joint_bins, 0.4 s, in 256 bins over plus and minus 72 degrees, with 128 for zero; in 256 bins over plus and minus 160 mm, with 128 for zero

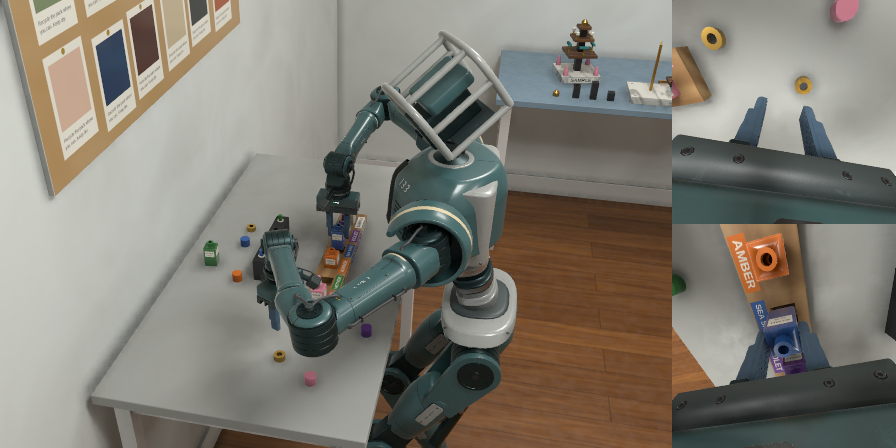R joints 95 54 -106 132 -96 79 -12, 326 -183 85, 0 0 -100, 100 1 0, 34. L joints 81 59 -87 124 -96 88 41, 368 220 96, -1 -1 -100, 40 92 -1, 40. Torso joints 388. Base. Camera -51 1496 1208, 19 -82 -54, -98 -22 0

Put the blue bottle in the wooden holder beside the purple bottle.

127 128 128 128 127 128 128 0 118 133 121 122 117 116 140 92 130 128 128 128
